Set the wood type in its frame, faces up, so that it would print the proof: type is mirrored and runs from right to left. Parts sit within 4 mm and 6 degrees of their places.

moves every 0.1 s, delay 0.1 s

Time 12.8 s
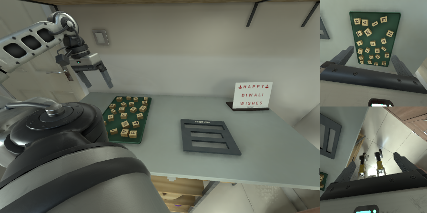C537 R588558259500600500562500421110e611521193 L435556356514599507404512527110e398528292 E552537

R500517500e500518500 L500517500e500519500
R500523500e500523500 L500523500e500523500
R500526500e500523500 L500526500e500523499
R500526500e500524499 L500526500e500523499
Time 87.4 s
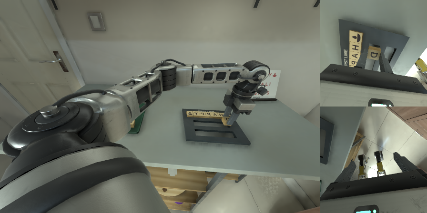C537 R588556259500600500562500421110e611519193 L576588335500600500492500400033e505538339 E552537

L500509501
L501508500
L502507500
L502504500
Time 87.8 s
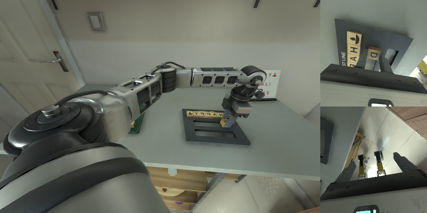C537 R588556259500600500562500421110e611519193 L577592335500600500492500400033e505539338 E552537

L501502500
L501501500
hold
hold
L501500500500500500511
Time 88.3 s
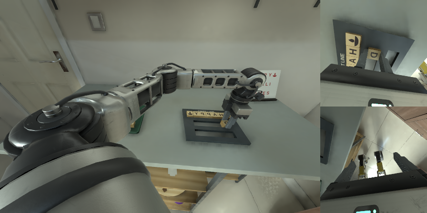C537 R588556259500600500562500421110e611519193 L577593335499600500492500400033e505540338 E552537

hold
L500500500
hold
L500499500
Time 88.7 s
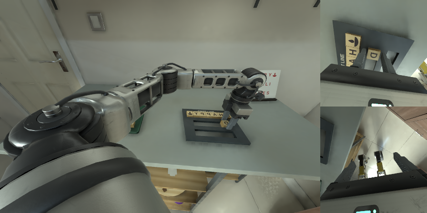C537 R588556259500600500562500421110e611519193 L577593335499600500492500400044e506540338 E552537

L500497500
L499489500
L498479501
L493478505501498499500
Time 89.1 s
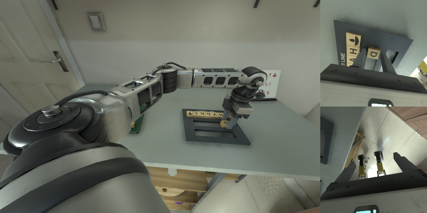C537 R588556259500600500562500421110e611519193 L577590335499600500492500400044e505538338 E552537

L483486511501495499500
L471494519501491500500
L459499526501488500500
L452500531502486499500
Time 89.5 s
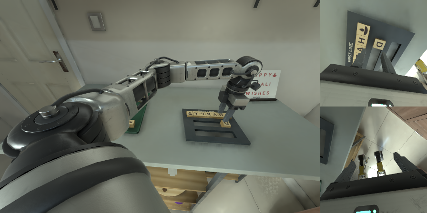C537 R588556259500600500562500421110e611519193 L570584340500600501500501400044e498536342 E552537

L449500533502485499500
L448500533502485499500
L448500533502485499500
L448500534502484499500
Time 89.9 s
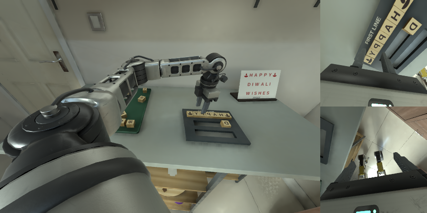C537 R588556259500600500562500421110e611519193 L548584354502600505522504402044e475537347 E552537

L448500534502484499500
L448500533502485499500e455496494
L448500533501485499500e457495491
L448500534501485499500
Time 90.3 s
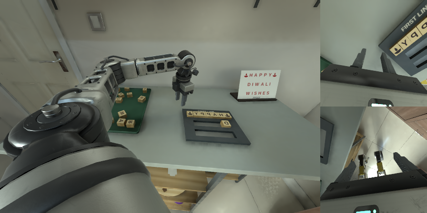C537 R588556259500600500562500421110e611519193 L525584369502600508544506410044e454537346 E552537

L448501534502485498500
L448500533502485498500
L448500533502485498500
L448500533502485498500
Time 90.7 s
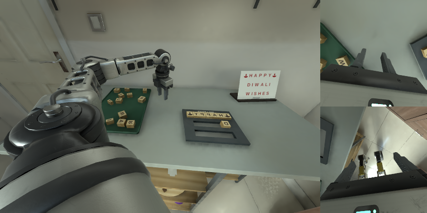C537 R588556259500600500562500421110e611520193 L502585383503599511564506423044e438536341 E552537

L448500534502485498500
L448500534502485498500
L448500533502485497500
L448500533502484497500
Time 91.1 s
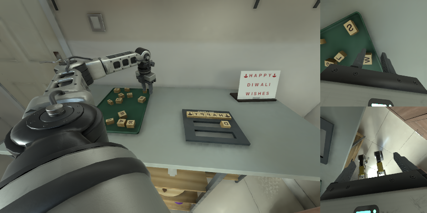C537 R588556259500600500562500421110e611520193 L476585400504599515581505442044e428535335 E552537

L448500533502484497500
L449501533502485497500
L451502532502486497500
L458504528502488498500
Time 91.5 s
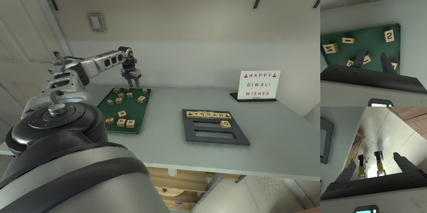C537 R588556259500600500562500421110e611520193 L454585414505598518593502463044e429535336 E552537

L468505521501490499500
L480505514501493499500
L491504507
L498503503
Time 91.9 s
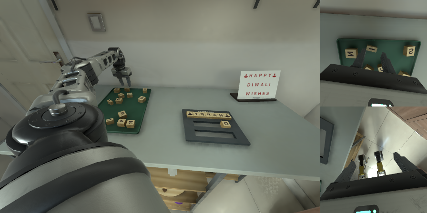C537 R588556259500600500562500421110e611520193 L441587422505598520597500475044e434536339 E552537

hold
L501501500
hold
L500500500
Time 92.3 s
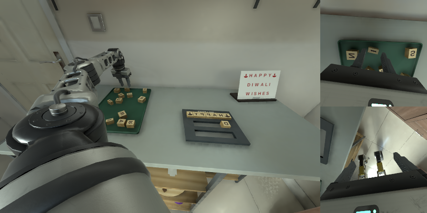C537 R588556259500600500562500421110e611520193 L441588422505598520597500475044e435536339 E552537

L500503500
L499509499500502500500
L499514499500503500500
L499516499
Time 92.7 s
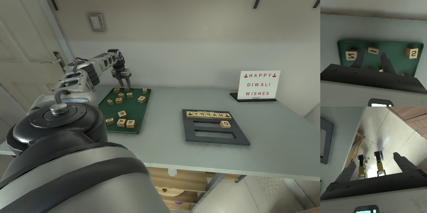C537 R588556259500600500562500421110e611520193 L441590422506598520596500473044e434537339 E552537

L500513500
L500506500
L501501500500500500476
L500500500
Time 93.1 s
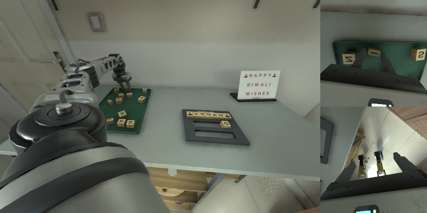C537 R588556259500600500562500421110e611520193 L441595422506598520596500473044e434538339 E552537

hold
hold
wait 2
L500498500
L500495500
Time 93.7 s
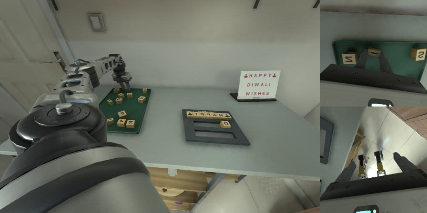C537 R588556259500600500562500421110e611520193 L441595422506598520596500473033e435538339 E552537

L500487500
L500477500
L502475498500501500500
L507480495500502500500
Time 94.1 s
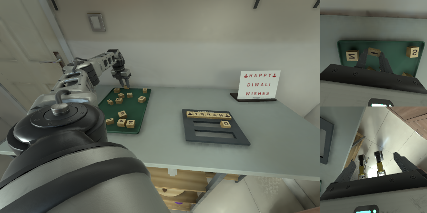C537 R588556259500600500562500421110e611520193 L441586422506598520596500472033e434536339 E552537

L517489489499505501500
L529496481499509501500
L540500473499512501500
L547500468498514500500
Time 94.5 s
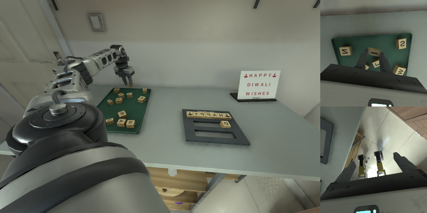C537 R588556259500600500562500421110e611520193 L450583416506598519593501463033e430535336 E552537

L551500466498515500500
L552501465498516500500
L552501465498516500500
L553500465499516500500
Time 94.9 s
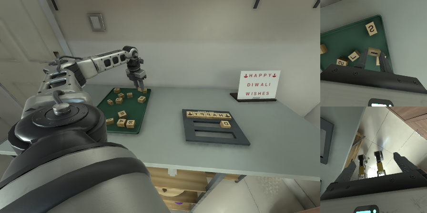C537 R588556259500600500562500421110e611520193 L472583401509598515582501443033e426535334 E552537

L553500465499516500500
L552500465499516500500
Re499500500 L552500466499516500500e518501511
L552500466499516500500
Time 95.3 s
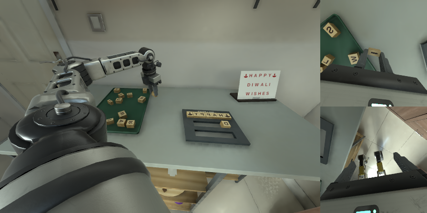C537 R588556259500600500562500421110e611520193 L498584384512599511563501423033e432536337 E552537

L552499466499516499500
L551501465499516500500
L551500466499516499500
L552500466499516499500
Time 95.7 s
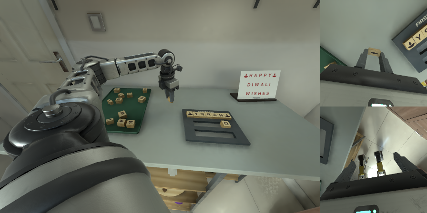C537 R588556259500600500562500421110e611519193 L518583371514599507546500411033e440536342 E552537

L552500465500516499500
L552500465500515499500e540500509
L552500466500515498500e542497507
Re500501500 L552500466500516498500e545500504
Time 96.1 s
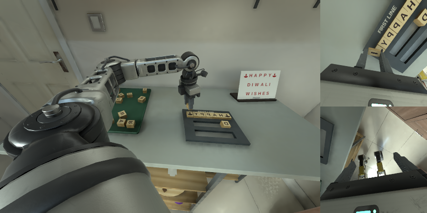C537 R588556259500600500562500421110e611519193 L540583355517599503523499403033e457537347 E552537

L550501466501516498500e545502501
L549503467501515498500
L543504472500513498500
L532506478500510499500
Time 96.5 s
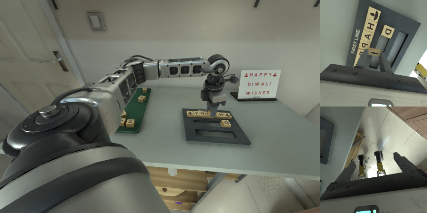C537 R588555259500600500562500421110e610519193 L564583340520598499498500400033e482537347 E552537

L520507486500506499500
L510506494500503499500
L503503499
hold
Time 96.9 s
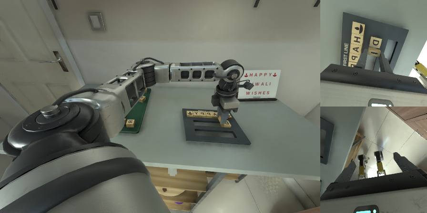C537 R588555259500600500562500421110e611519193 L570586336520598498492500400033e487538345 E552537

hold
L499502500
L499504500
L499507500
L500509500
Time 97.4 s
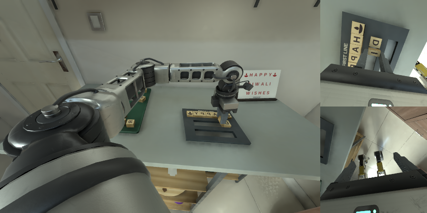C537 R588555259500600500562500421110e611519193 L570587336521598498492500400033e487539345 E552537

L501509500
L501509500
L501508500
L501506500
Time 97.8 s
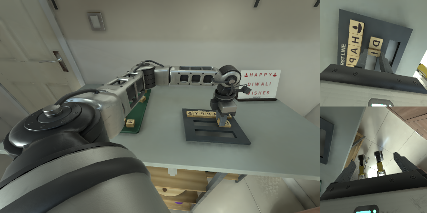C537 R588555259500600500562500421110e611519193 L570591336521598498492500400033e487540345 E552537

L502504499
L502503499
hold
hold
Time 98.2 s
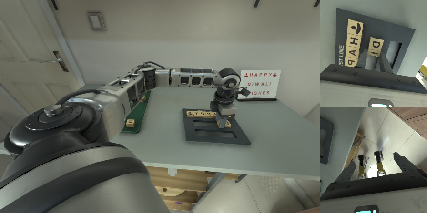C537 R588555259500600500562500421110e611519193 L570593336520598498492500400033e488541345 E552537

hold
L501500500500500500511
hold
L500500500
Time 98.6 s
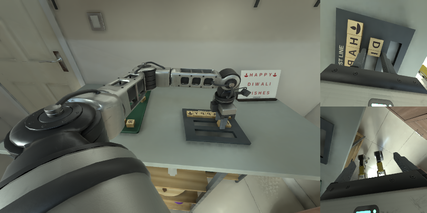C537 R588555259500600500562500421110e611519193 L571593336520598498492500400044e488541345 E552537

hold
L500499500
L500496500
L499489501
L498480501
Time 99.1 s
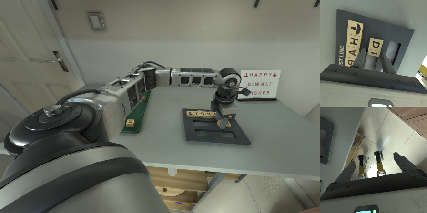C537 R588555259500600500562500421110e611519193 L570591336520598498492500400044e488540345 E552537

L493479504500497501500
L484486509499494501500
L472494516498490502500
L461498522497486503500
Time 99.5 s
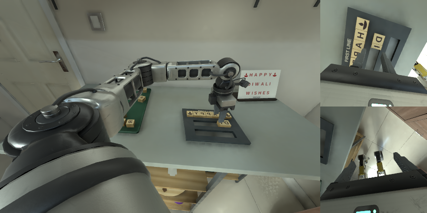C537 R588555259500600500562500421110e611519193 L563584340519598499501498400044e481537347 E552537

L454500526497483503500
L451501527497482503500
L449500528497482503500
L449500528498482504500e457495496
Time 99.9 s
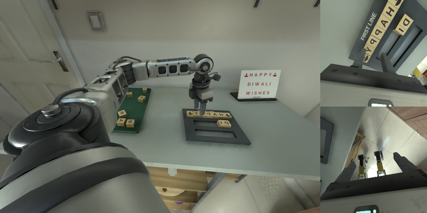C537 R588555259500600500562500421110e611519193 L545584350516599499524495403044e467537348 E552537

L450500528498482504500
L450500528498482504500
L450501528498482504500
L450500528498482503500
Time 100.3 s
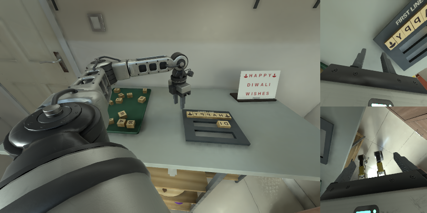C537 R588557259500600500562500421110e611520193 L523585362511599499550494413044e450537345 E552537

L450500528499482503500
L450500528499482504500
L450500529499482504500
L450500529500482503500
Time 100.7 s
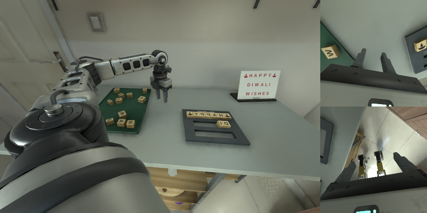C537 R588556259500600500562500421110e611520193 L498585376506600499574495433044e434536339 E552537

L451501527500482503500
L452502526500482503500
L459504524500485503500
L469507518500489503500
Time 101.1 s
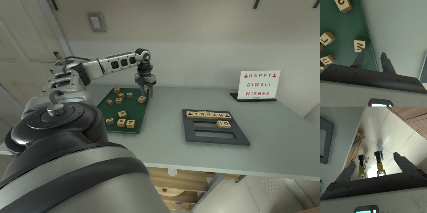C537 R588556259500600500562500421110e611520193 L478586387502600500589498454044e428535335 E552537

L480507511500493502500
L490505506501496501500
L497503502
L500502500500500500500
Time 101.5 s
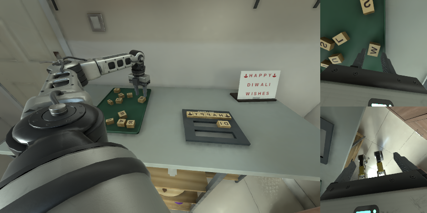C537 R588556259500600500562500421110e611520193 L472588390500600500592500461044e427535334 E552537

hold
hold
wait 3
L501500500
hold
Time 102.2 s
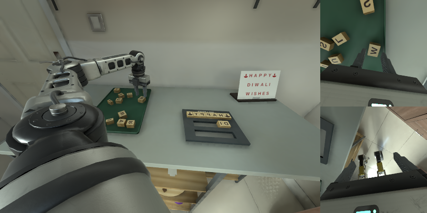C537 R588556259500600500562500421110e611520193 L472589390500600500592500461044e427535334 E552537

hold
hold
L500505500
L499511499
L499515499
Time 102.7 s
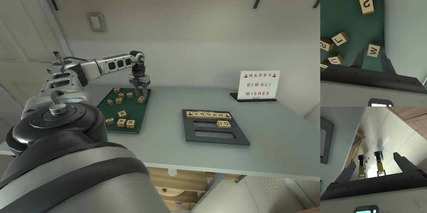C537 R588556259500600500562500421110e611520193 L473589390500600500592500461044e427535334 E552537

L500514500
L500508500
L500503500500500500476
hold
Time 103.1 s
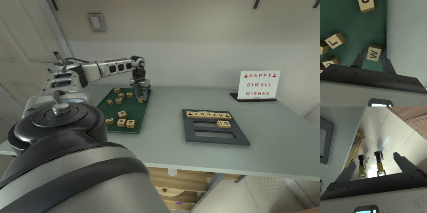C537 R588556259500600500562500421110e611520193 L472595390500600500592500461044e427536334 E552537

hold
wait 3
L500499500
L500497500
L500492500
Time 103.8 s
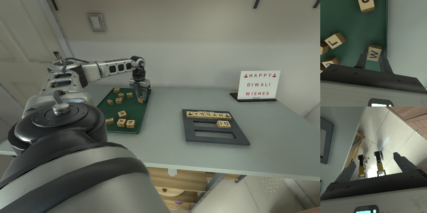C537 R588556259500600500562500421110e611520193 L472595390500600500592500461033e427535334 E552537

L500482500
L501474500
L505477497500502500500
L511485494500505500500
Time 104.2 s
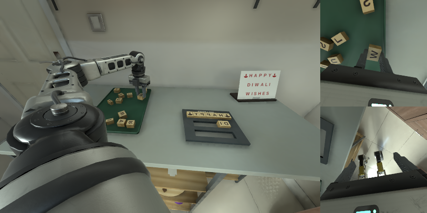C537 R588556259500600500562500421110e611520193 L472588390500600500592500461033e427535334 E552537

L522493487500509500500
L533498481500513500500
L542500475500516500500
L547500472500518500500
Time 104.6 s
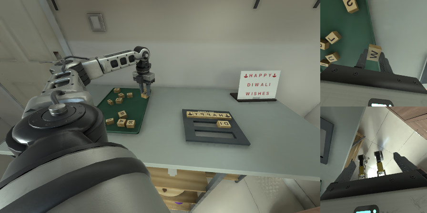C537 R588556259500600500562500421110e611520193 L482584385500600500586500449033e429535336 E552537

Re500501500 L549500471499519500500e522500512
L550500470499519500500
L550499471500520500500
L549501470500520500500
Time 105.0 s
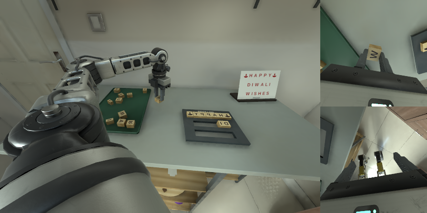C537 R588556259500600500562500421110e611520193 L503583372500600500568500427033e438536341 E552537

L550500470500519499500
L550500471500519499500
L550500471500519500500
L549500471500519500500e545498506
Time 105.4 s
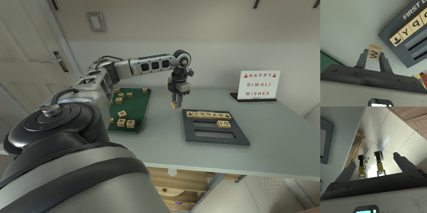C537 R588556259500600500562500421110e611520193 L527583358500600500541500409033e459537347 E552537

L549500471500519500500
L549500471500519500500
L548502471500519500500
L545503473500518499500
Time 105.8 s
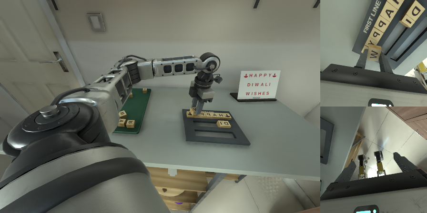C537 R588556259500600500562500421110e611520193 L546583347499600500516501401033e475536347 E552537

L536505478499514499500
L526507485499510499500
L514507492500506500500
L506505497
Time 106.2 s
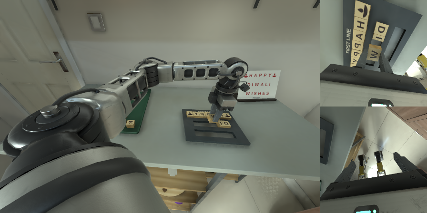C537 R588556259500600500562500421110e611520193 L563586337500600500493500400033e492538344 E552537

hold
hold
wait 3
L499500500
hold
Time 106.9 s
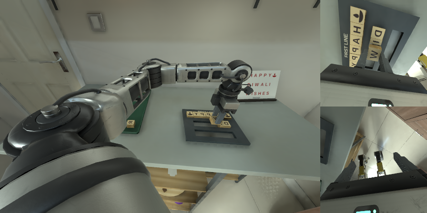C537 R588556259500600500562500421110e611520193 L564587336500600500492500400033e493538344 E552537

L499500500
hold
hold
L500501500
L499503501
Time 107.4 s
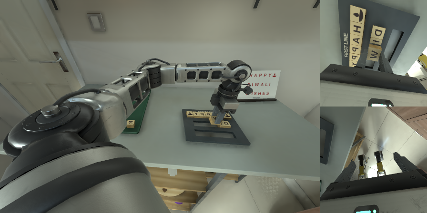C537 R588556259500600500562500421110e611520193 L564587336500600500492500400033e492538344 E552537

L499507501
L500509500
L500510499
L501509500
